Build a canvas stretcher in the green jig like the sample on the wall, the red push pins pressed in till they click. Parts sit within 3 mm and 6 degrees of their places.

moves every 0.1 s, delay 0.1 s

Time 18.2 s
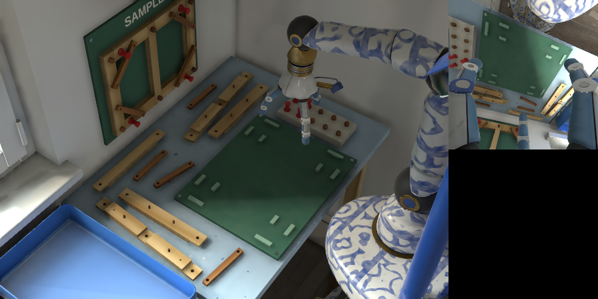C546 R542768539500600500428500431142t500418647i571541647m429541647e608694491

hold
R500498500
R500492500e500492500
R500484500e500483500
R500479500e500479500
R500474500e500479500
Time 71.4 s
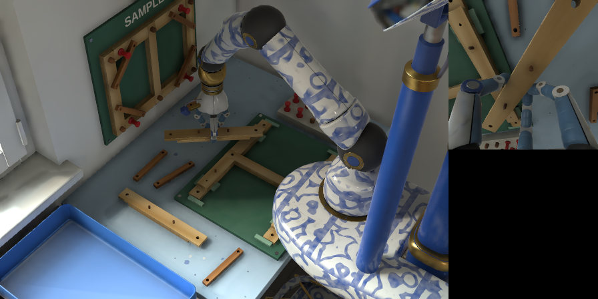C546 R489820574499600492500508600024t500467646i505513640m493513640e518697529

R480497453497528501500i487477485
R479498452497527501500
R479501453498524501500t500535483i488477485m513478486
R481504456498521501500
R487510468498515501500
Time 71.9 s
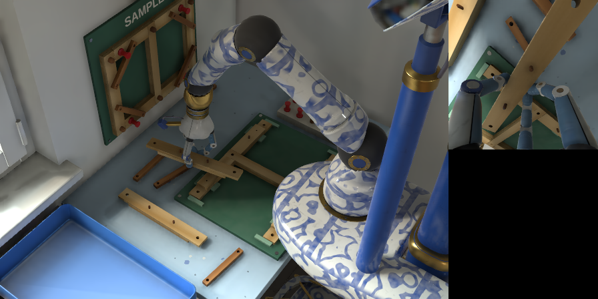C546 R478819550493599491544511589024t500467646i505513640m494513640e516693516

R492515481499510501500
R496510492
R499503497i489476486m512477486
hold
hold
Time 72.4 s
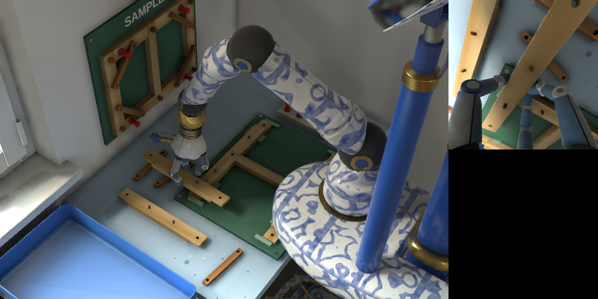C546 R474824541490599491558513580024t500467646i505513640m493513640e513695511

R500499501 B499500500
B491500500
B478500500
B463500500
B452500500
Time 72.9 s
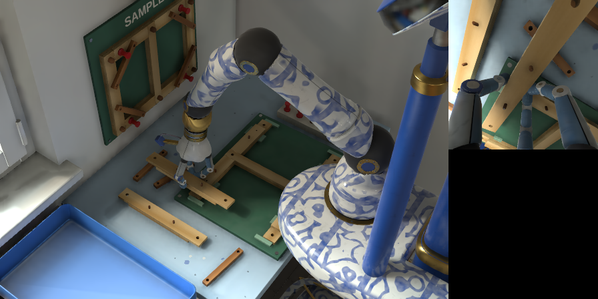C546 R479824537490599491558513580024t500467646i505513640m494512640e516695509

Ri490476487m511477487 B446499499
B447499499
B451500500
B460500500
B473500500
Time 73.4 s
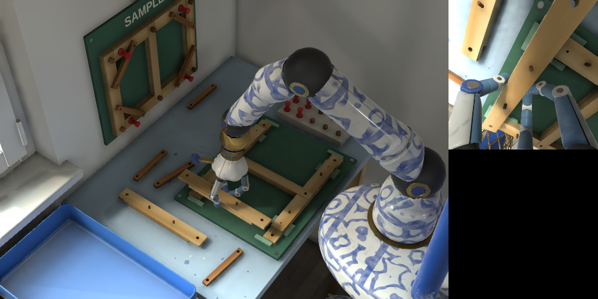C546 R502824520490599491558513580024t500467646i505512640m494512640e539695493

Ri491475487m510477487 B488500500
hold
hold
hold
hold
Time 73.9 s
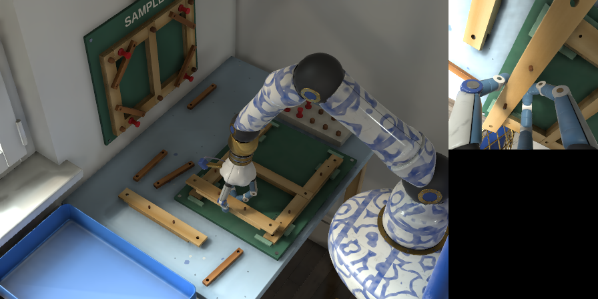C546 R505824518490599491558513580024t500467646i505512640m494512640e545695489

Rm509476487
hold
hold
R502503499i492475488
R504506499501500500500
R503509499
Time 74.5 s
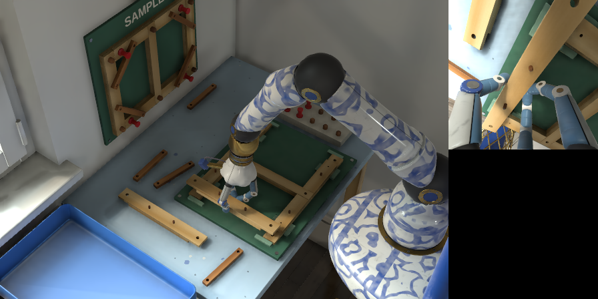C546 R506824518490599491558513580024t500467646i505512641m494512640e545695489

R501511499
R500509500m508476488
R500506500
R502503499i493474488
R503501498
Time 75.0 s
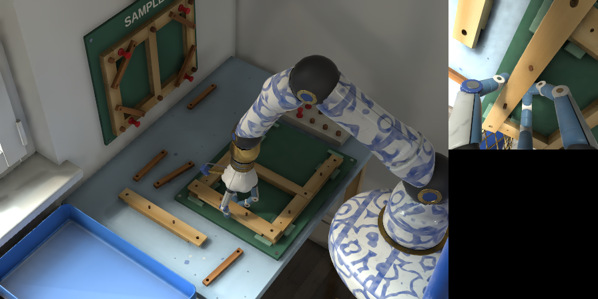C546 R507829517490599492558512580024t500467646i505512641m493512640e543698490

R502501499499500499500
R500502500498500497500
R500501502m507476488
R500500503
R501499502501500500500
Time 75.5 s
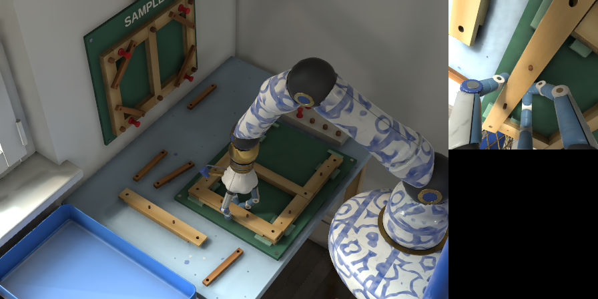C546 R507830517493599490558512580024t500466646i506512641m494512640e542699490

R500500501502500499500
R500501500504500497500
R500502499505500496500i494474488m506476489
R499504498504500497500
R499504499503500498500
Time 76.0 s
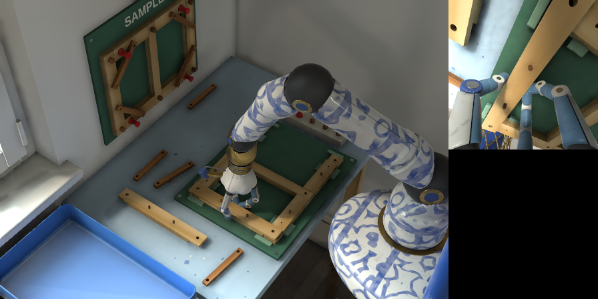C546 R507831518497600496559505581024t500466646i506511641m493511640e539701485

R500502500
hold
R500501500
hold
Ri495474488m505475489
R500500500
R500499500t500528489i495481492m506482492
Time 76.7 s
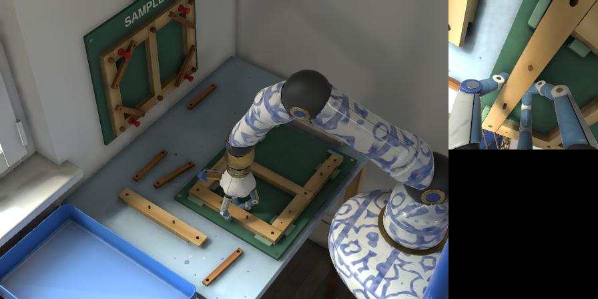C546 R507832518498600498559503581024t500466646i506511641m493511640e539701484

Rt500510497i498495498m502495498
Rt500499500i500501500m500501500
Rt500499500i501501500m499501500
Rt500499500i502501500m498501500
Rt500499500i502501500m498501500
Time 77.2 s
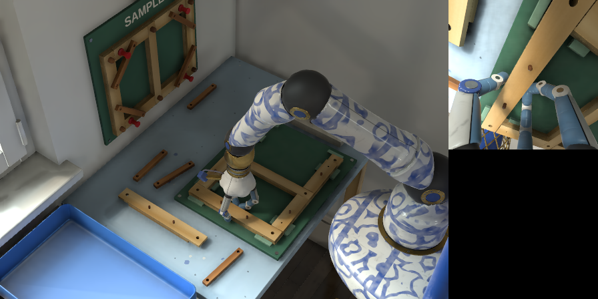C546 R507832518498600498559503581028t500463647i507513641m492513641e539701484

Rt500495500i509503502m491503502
Rt500488500i525510504m476510505
Rt500486500i528509505m474509505
Rt500492500m479507504
Rt500499500i513504502m487503502
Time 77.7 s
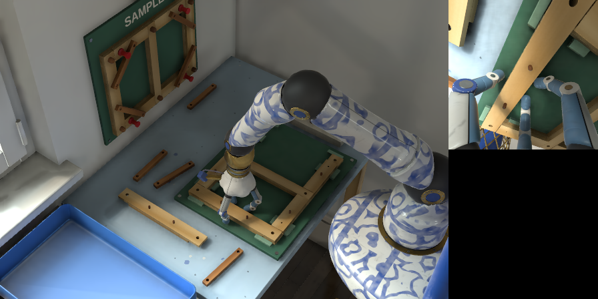C546 R507831518498600498559503581063t500451647i529520645m472520645e539701483

Rt500504500i510502501m490502501
R500500500t500505500i508501501m491502501
R500493500t500504500i508501501m491502501
R499485499i500499501m500499501
R490481499t500505500i496498500m504498500
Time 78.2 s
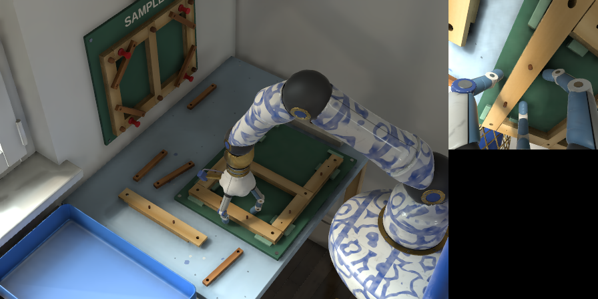C546 R507829518498600498559503581077t500455647i541523647m459523647e540699482

R478482499t500505500
R460488498t500505500i495498500m505498500
R447496497501500499500t500505499i493497499m506497499
R441502496502500499500t500513496i483491495m517491495
R439504496t500500499i499500500m501500500
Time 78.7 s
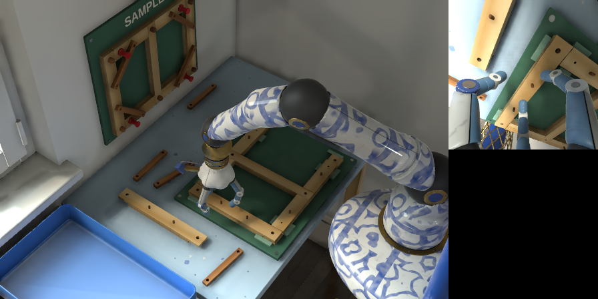C546 R487823517500600499559501581061t500462646i534519647m466519646e533708477

R443505497501500500500t500497501
R450506498501500500500
R461508499
R474509500
R487506500
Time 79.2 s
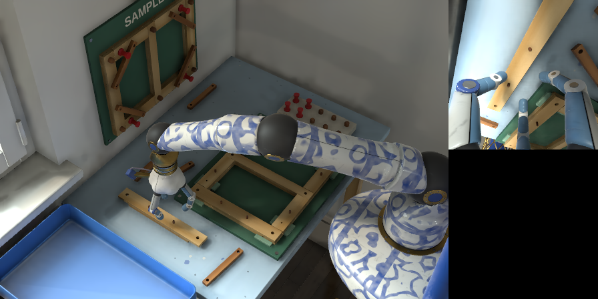C546 R461827515501600501558499581062t500461647i534520647m466520647e525730480

hold
hold
hold
R500509500
R500518499
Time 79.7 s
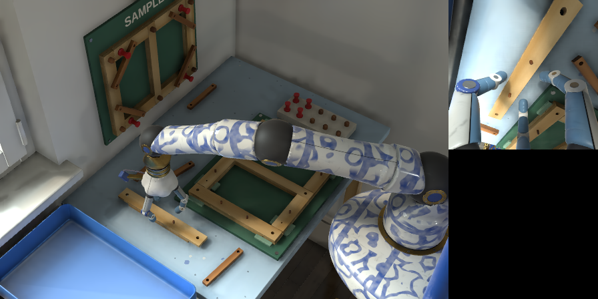C546 R459828515500600501559499581062t500461647i534520647m466520647e525731481

R500517500
R500511500t500503500i497498500m503498500
R500505500t500505500i495497500m504497500
Rt500505500m504497500
Rt500505500i495497500m505497500
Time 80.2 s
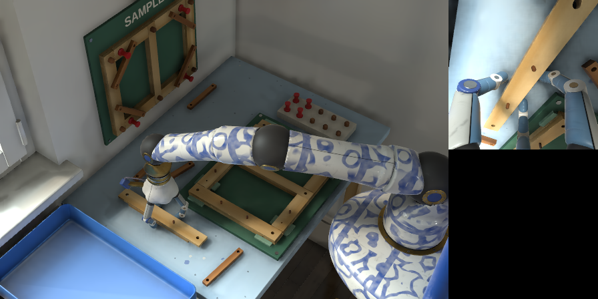C546 R458835515500600501558499581056t500464647i532518647m468518647e524736481

Rt500505500i495497500m505498500
Rt500505500i495497500m505498500
Rt500500499i495497500m500500499
R500501500t500499500i495496500m499500500
Ri494496500
R500501500500500500500t500501500i498498499m500499500
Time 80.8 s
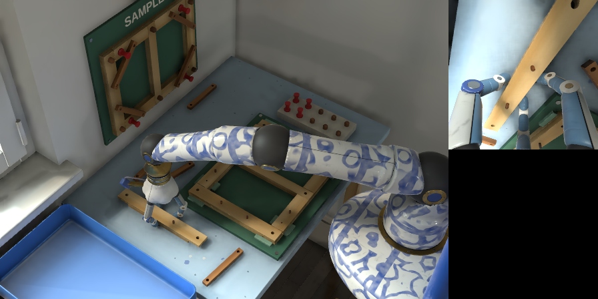C546 R458834515500600501558499581049t500466647i527516647m472517646e524736481

Rt500514495i485491493m515491494
Rt500526489i472483483m529483484
Rt500534483i464478474m536478476
Ri474478480m526480482
Rt500534484i481479484m518481486
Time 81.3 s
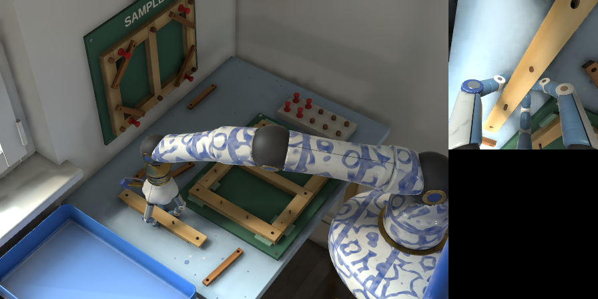C546 R458835515500600501558499581026t500468646i505514639m492514639e524736481

Ri487479488m513481489
Rm513480489
R501499500i488478487m513479488
R501494500
R501487500i488477486m513478487
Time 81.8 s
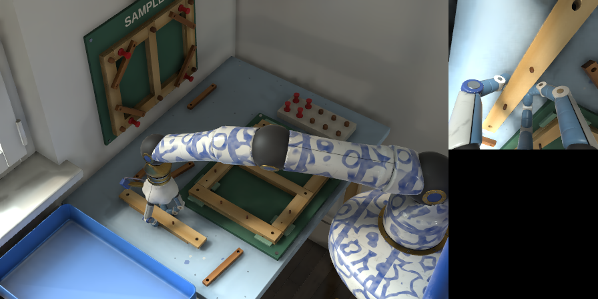C546 R459835515500600501558499581025t500468646i504514640m493513640e524736481

R503478501
R508472505
R521472514t500534483i489476486m511478487
R534475523
R543484530501500499500
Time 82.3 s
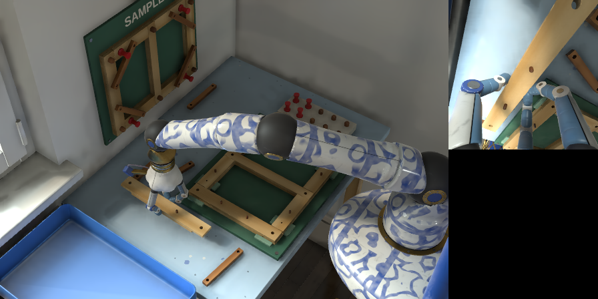C546 R463823518500600501558499581025t500468646i505513640m493513640e527724480

R546494533i490476487m510477488e512474507
R548499535
R548500535501500500500
R549499535i491475488m509477488
R548499534501500499500
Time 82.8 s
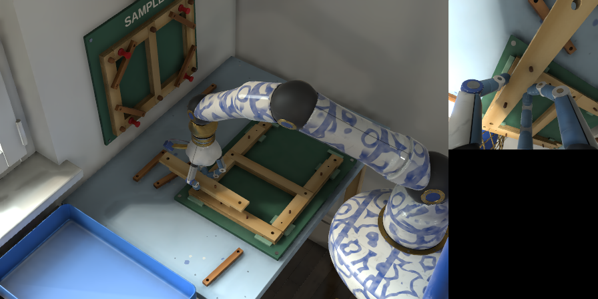C546 R489819536500600502559498581024t500467646i505513640m493513640e535708486

R548500534t500535483i492475488
R548499534
R549499535501500499500i494475488m508477488
R549499535
R548500535
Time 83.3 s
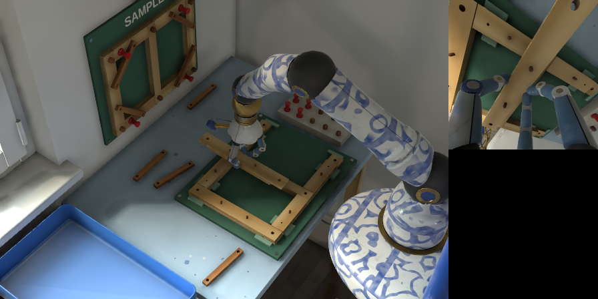C546 R516819555500600503558497581024t500467646i504513640m493512640e544700499

R548500535501500500500i495475489m507477489
R548500534
R547499533
R543502531501501499500t500536482i496474489m506476489
R535506526
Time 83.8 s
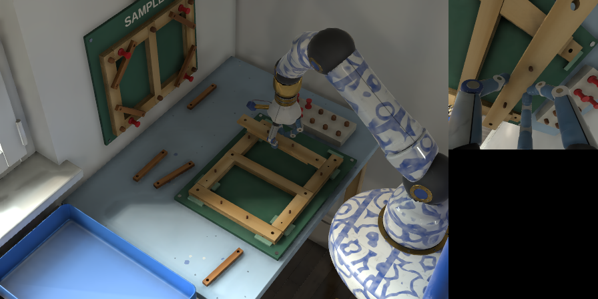C546 R543819573500600504558497581024t500467646i504512640m493512640e555698514

R524512518i497474490m505476490
R515516511
R507510505i498474490
hold
Ri499473491m504475490
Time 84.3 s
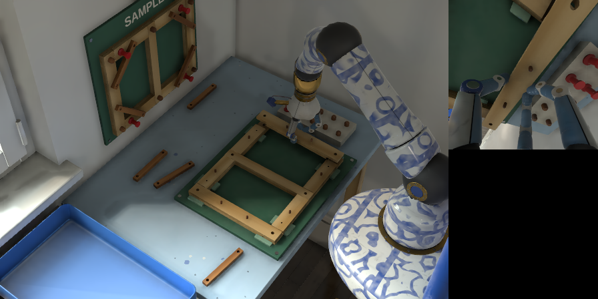C546 R555825582501600505559496581024t500467646i505512640m493512640e559702523

hold
R500501500
R499504501501499499500m503475490
R499506502501498498500
R500507502501498498500
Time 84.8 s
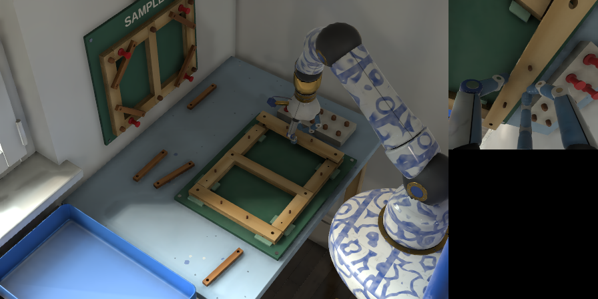C546 R555826582502600506558494581024t500466646i505511641m493511640e558703524

R501506500
R501503499
R502501498
R501501499499500499500
R500501500498501498500
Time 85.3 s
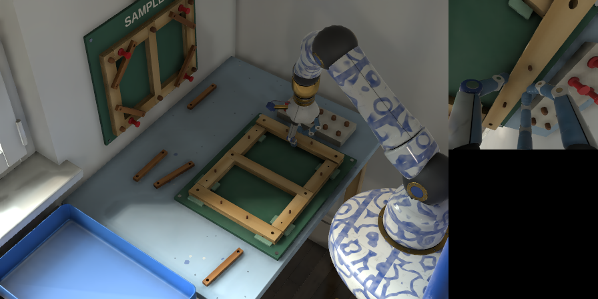C546 R556828582504600506557493582024t500466646i505511641m493511640e557705524

R499501499
R498501498
hold
R499500500498499501500
R500502500496499503500
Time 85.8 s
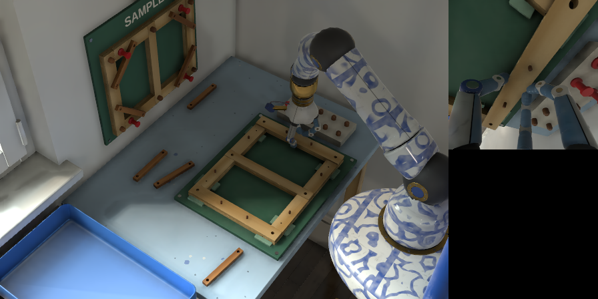C546 R555829582505600505558493582024t500466646i505511641m493511641e556706524

R500503501495500504500
R500504501496500503500
R501505500497500502500
R500503500
hold
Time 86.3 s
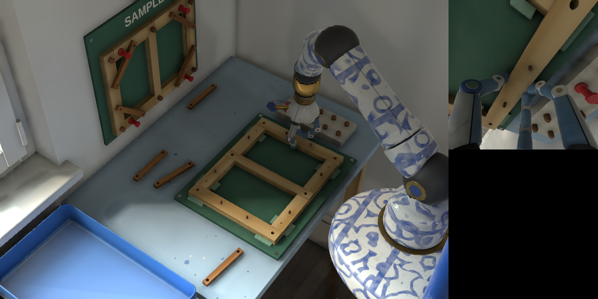C546 R555831582500600497557502582024t500466646i505511641m493511641e560708529

hold
R500499500
Rt500529487i498481493m504482493
Rt500511497i498495498m502495498
Rt500499500i501500500m499500500
Rt500499500i501501500m499501500
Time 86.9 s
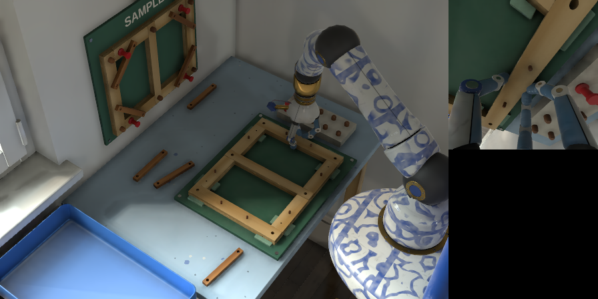C546 R555831582500600497557502582026t500465646i505512641m492512641e560708529

Rt500498500i502500500m498501500
Rt500498500i502500500m498501500
Rt500495500i509503502m491503502
Rt500489500i525510504m477508504
Rt500488500i533511504m475509505
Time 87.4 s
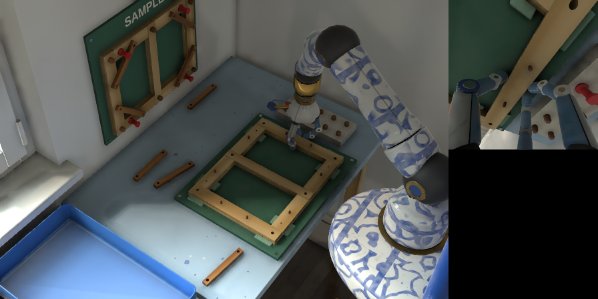C546 R555831582500600497557502582041t500458647i514516643m484515643e560707529

Rt500493500i524507503m479507504
Rt500499500
Rt500503500m494501501
R500498500t500504500
R500492500
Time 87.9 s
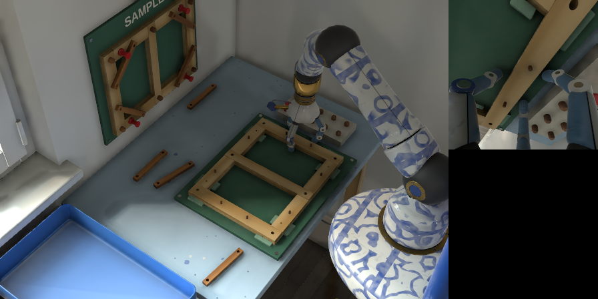C546 R555831582500600497557502582073t500454647i538522646m463522647e560707529

R501484500t500502500i498498501m503498500
R507478505t500507500i493495501m508495500
R516476512501499500500t500512500i490494501m511494500e507490496
R530482523t500512500i489494500m511494500e513495506
R540489532501499499500t500512500i489494500m511494500e520502517
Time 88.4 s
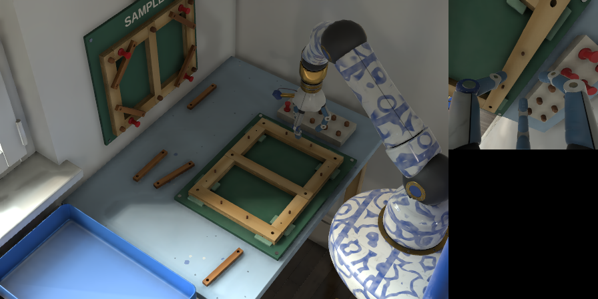C546 R563820588500600498556502583052t500465647i530517647m472517647e564702528

R543496534501498499500t500512500i489494500m510494500e522507521
R539500531t500511500i495497500m505497500e521510520
R531504525501499500500t500506500i495497500m504497500e517511518
R522507517t500503499i495497498m505497498e511510513
R511505509501500500500t500508496i487492494m512493494
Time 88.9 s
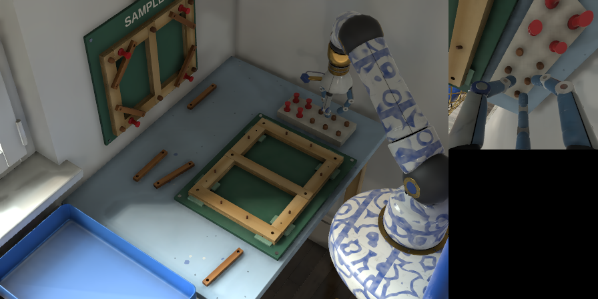C546 R581820602500600499554501584030t500478647i520512647m480511647e573707537

Rt500501500i499499500m501500500
R500500500t500499501m497502501
hold
R500501500i503502501
R499509499501500500500
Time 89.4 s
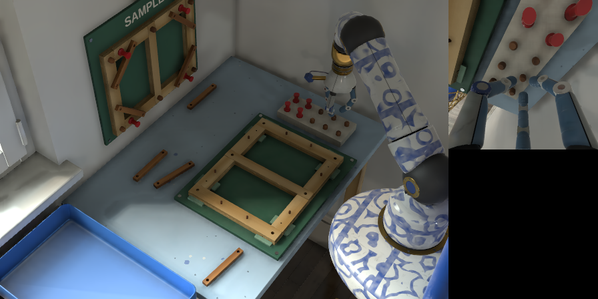C546 R583821603500600500555500584026t500479647i518510647m482511646e575708539

R499516499
R500516500
R501511500t500503500i497498500m502499500
R500506500t500505500i496497500m503498500
Rt500505500i496497500
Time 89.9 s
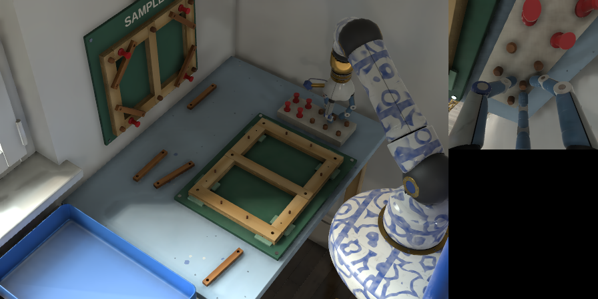C546 R583828603500600500555499584023t500481647i517510647m482510646e574712541

Rt500505500i495497500m504498500
Rt500505500i495498500m504498500
Rt500505500i495498500
Rt500505500i495497500m504498500
Rt500501499i499499499m500499499
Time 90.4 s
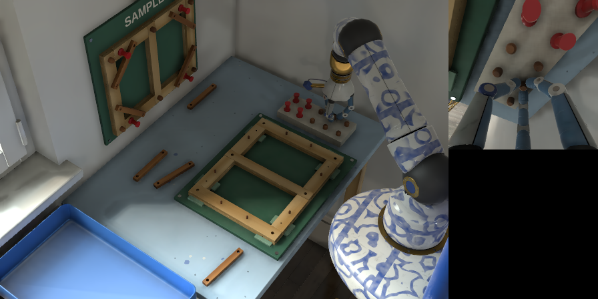C546 R582828603500600501555499584013t500487647i512507647m486508647e574712541

Rt500505497i493495495m507496496
Rt500510494i487492491m513492492
Rt500513493i484490490m516491491
Ri485491491
hold
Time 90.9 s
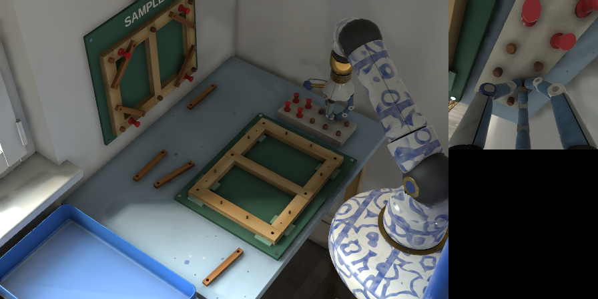C546 R582828603500600501555499584009t500488646i510506646m487507645e574712541

hold
R500489500
R499478499
R490478494500498500500
R479485488500496500500
R466491480500494500500
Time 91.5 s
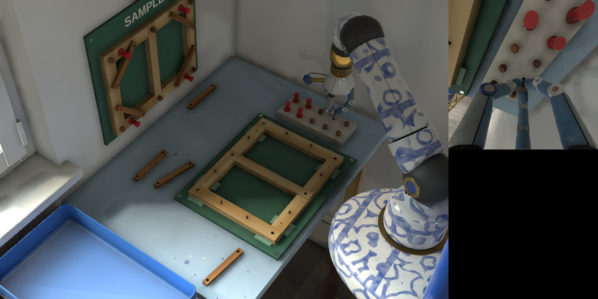C546 R579821601500600501553499585009t500488646i510506646m487507645e572706536

R457495474499492500500
R451498470499490499500
R449500468500489500500
R449500468500489500500
R450500469499488500500
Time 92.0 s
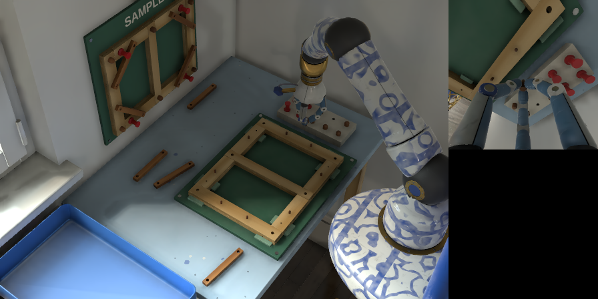C546 R554819586500600501537499593009t500488646i510506646m487507645e561701524

R447500471499486500500
R446500474500484500500
R446500477500484500500
R446500480499484500500
R449500482499486501500
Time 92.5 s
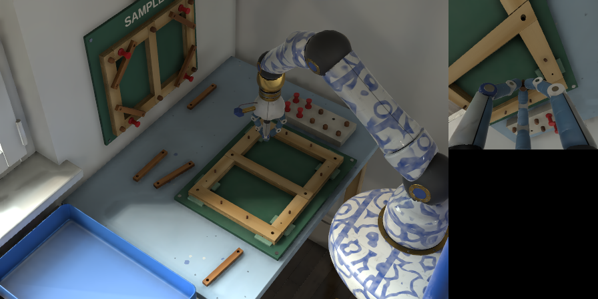C546 R524819572501600500509499600009t500488646i510506646m487507645e549704515

R457502484500489501500
R468504486500493501500
R478506490500496501500
R489504496
R497502498500499500500
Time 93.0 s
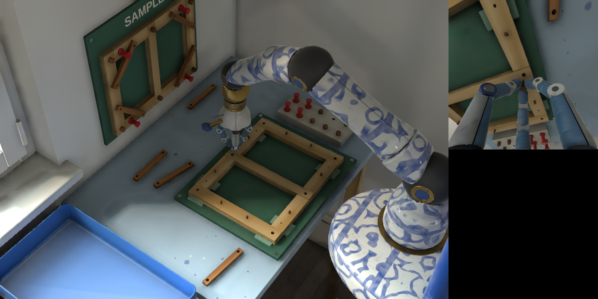C546 R506821565500600500494500600009t500488646i510506646m487507645e544709512

hold
hold
hold
hold
R500502501
R500505500500500499500
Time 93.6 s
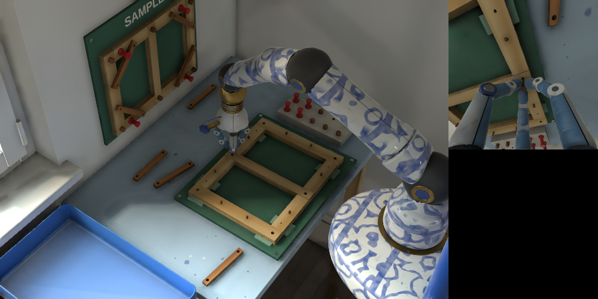C546 R505822565500600500493500600009t500488646i510506646m487507645e543710512

R500506500
R500506500
R500506500
R500505499
R500505499
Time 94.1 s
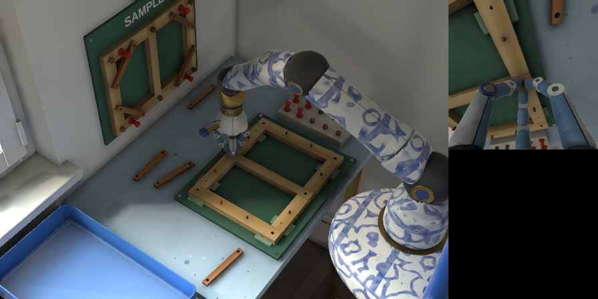C546 R505825565501600500493500600009t500488646i510506646m487507645e543712512

R500505500
R500505500
R500504500
hold
hold
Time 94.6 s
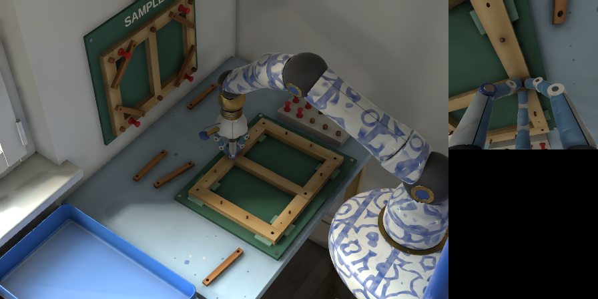C546 R505827565501600500493500600009t500488646i510506646m487507645e542714513

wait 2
R500499500t500509496i489494494m511494494
Rt500503498i496498498m504498498
R500499500t500499500i501500500m499500500
Rt500499500i501501500m499501500
Rt500498500i501501500m499501500
Rt500498500i502501500m498501500
Rt500493500i506503500m495503500
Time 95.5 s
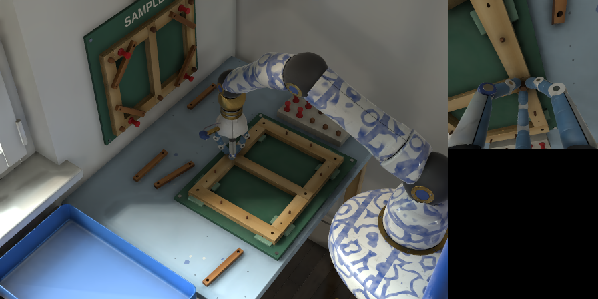C546 R505827565501600500493500600014t500486646i512507646m485508646e542713513

Rt500492500i508505500m493504500
Rt500493500i507504500m495503500
Rt500496500
R500498500
R501491499
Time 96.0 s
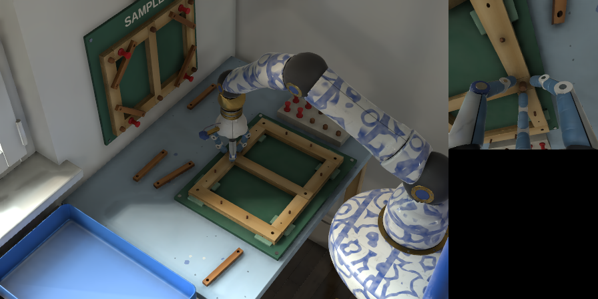C546 R505827565501600500493500600030t500477646i519511646m480512646e542713513

R502485500t500501500i499499500m501499500
R510484506499499500500i497499499e505491499
R520487513499497500500t500506498i492496497m507496498e509491504
R530491521500495500500t500501500i499500500m500500501e515489512
R539495526500493500500t500505498i495497498m506497498
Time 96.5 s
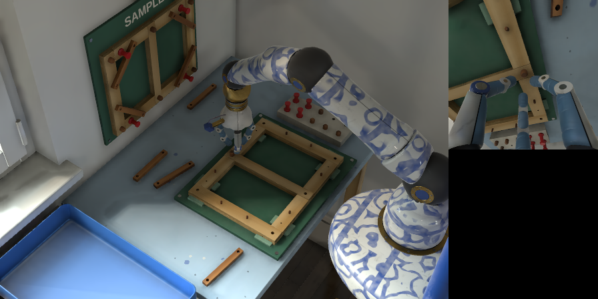C546 R509820568501600499491501600026t500479646i517510646m481511646e545709513

R545498530500492500500t500498501i504502502m498501501
R548500532500491500500t500498501m499501501
R548500532500490500500
R548499533501489500500
R547499532501489500500
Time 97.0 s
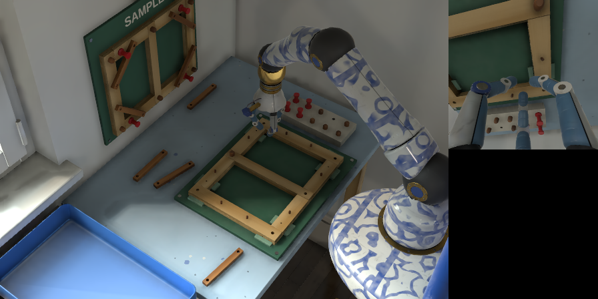C546 R534819583501600499475501597026t500479646i518511646m482510646e557705525

R547499531500490500500
R548500532500490500500
R547500532500491500500
R541500528500493500500
R535502524501494500500
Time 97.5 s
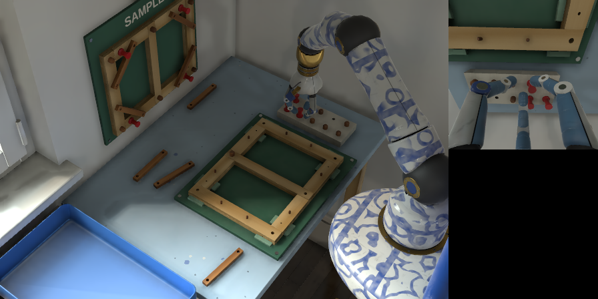C546 R563819602500600499455501589027t500479646i519511647m482511647e575708539

R527504518501496500500
R519506512501498500500
R510504506
R502501502
R499500500500500499500
